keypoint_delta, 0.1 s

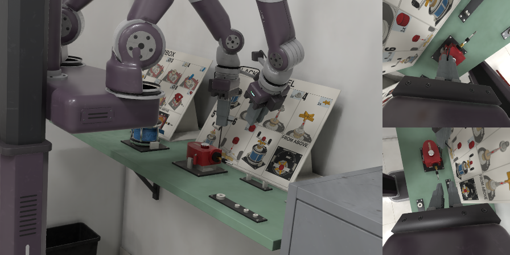R 188 320 1461, -17 79 58, 82 -22 53, 16. L 117 370 1601, -1 100 0, -38 -1 -93, 2. Base. Camera 511, 2 24 97, 100 -8 0

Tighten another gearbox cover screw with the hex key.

R500500500 L498502500504500504500500495 B500500500
